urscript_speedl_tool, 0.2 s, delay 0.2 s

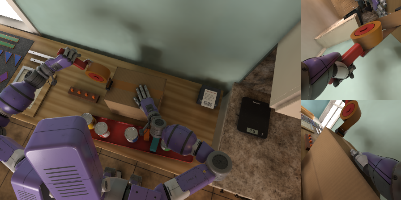R -19 1033 345, -4 93 38, -36 -37 86, 30, tips 55 104 73, 27 145 95, 5 154 100, -18 145 97. L -345 781 538, 36 5 93, -83 46 30, 0, tips 39 -75 93, 20 -41 110, 6 -31 73, -7 -24 71. Base. Camera 1219, 1 94 34, 100 -1 0

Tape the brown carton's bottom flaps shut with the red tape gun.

speedl(in_tool([0.000, 0.000, 0.000, 0.00, 0.00, 0.00]), a=5) # right
rq_move(178) # right
set_thumb([-0.004, 0.002, 0.005]) # right
set_index([0.000, 0.000, 0.000]) # right
set_middle([0.000, 0.000, 0.000]) # right
set_ring([0.000, 0.000, 0.000]) # right
speedl(in_tool([0.006, 0.137, -0.005, 0.06, -0.03, -0.59]), a=5) # left
rq_move(255) # left
set_thumb([0.005, -0.003, -0.004]) # left
set_index([0.000, 0.000, 0.000]) # left
set_middle([0.000, 0.000, 0.000]) # left
set_ring([0.000, 0.000, 0.000]) # left
set_base([0.000, 0.000, 0.00])
